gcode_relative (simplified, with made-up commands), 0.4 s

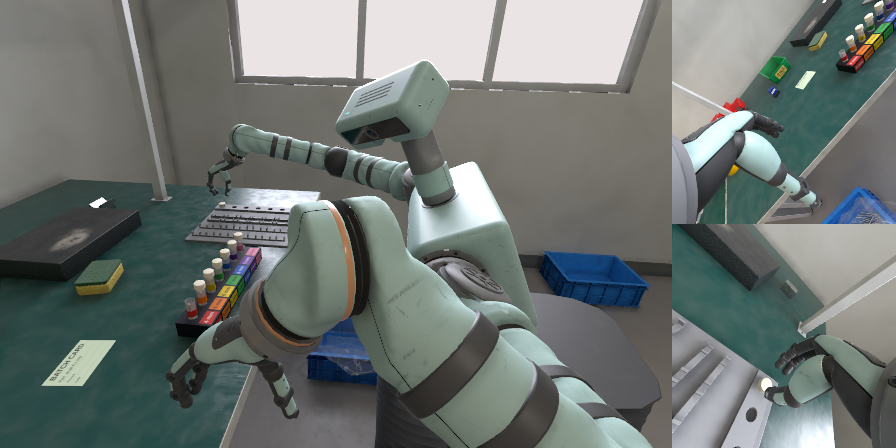R 791 -351 69, -1 1 -100, 100 -7 -1, 27, tips 12 20 105, 20 59 105, 5 60 105. L 355 434 194, 0 0 -100, -100 0 0, 81, tips 13 10 103, 18 -89 104, 3 -90 105. Base. Camera 224 648 494, 17 -88 -44, -98 -19 1

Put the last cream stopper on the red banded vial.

T1 G91 G1 X2.7 Y-6.1 Z-11.6 A0.1 B-0.2 C-0.6 S26.8
T2 G91 G1 X0.0 Y-0.3 Z0.1
